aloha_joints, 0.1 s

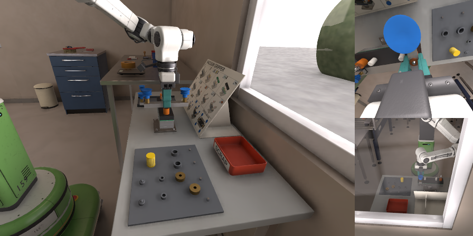R joints -59 66 108 122 -61 -89 -67, 630 -46 152, 0 0 -100, 0 -100 0, 24. Torso joints 561. Base. Camera 564 -649 395, 16 88 -45, 99 -16 3
[-1.032, 1.158, 1.885, 2.136, -1.057, -1.547, -1.178, 0.25, 0.561, 0.000, 0.000, 0.000]

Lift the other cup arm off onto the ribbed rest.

[-1.024, 1.198, 1.841, 2.175, -1.113, -1.573, -1.199, 0.00, 0.560, 0.000, 0.000, 0.000]
